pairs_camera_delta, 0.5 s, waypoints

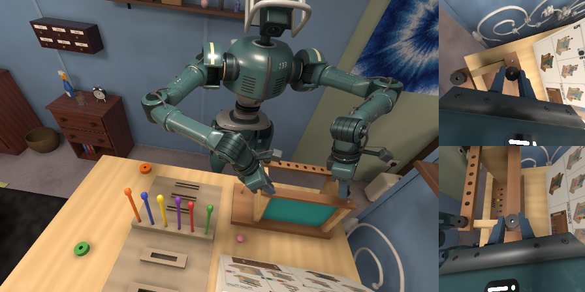R 153 122 610, 60 56 58, 6 69 -72, 29. L 378 136 605, 25 85 46, -61 51 -61, 27. Base. Camera 719, 9 -72 -69

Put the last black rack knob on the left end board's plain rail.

R: position x=+0 y=+0 z=+2 rotation rx=-2.6 ry=+20.3 rz=+19.2 grip=-29 | L: position x=+0 y=+0 z=+0 grip=-27 | base forward=+0 left=+0 turn_left=+0.0
